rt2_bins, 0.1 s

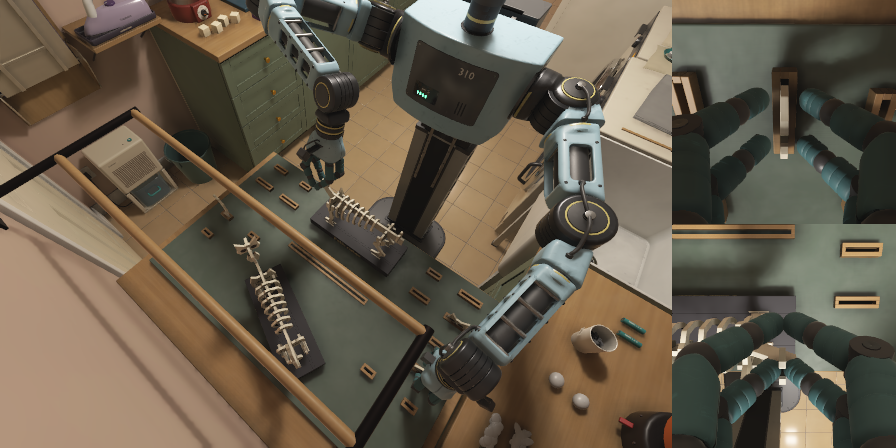R 443 -119 1071, 27 0 -96, 1 -100 0, 0, tips 19 -7 130, 19 7 130, -19 8 131, -19 -10 131. L 615 338 923, 0 0 -100, 100 0 0, 18, tips 19 17 131, 19 -17 131, -19 -17 131, -19 17 131. Base. Camera 778 194 1661, -39 -30 -87, -63 78 1

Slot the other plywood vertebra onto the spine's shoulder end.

0 128 128 128 128 128 128 188 128 123 128 128 133 128 128 134 128 128 123 128 128 128 128 128 128 128 230 128 126 128 128 130 128 128 130 128 128 126 128 128 128 128
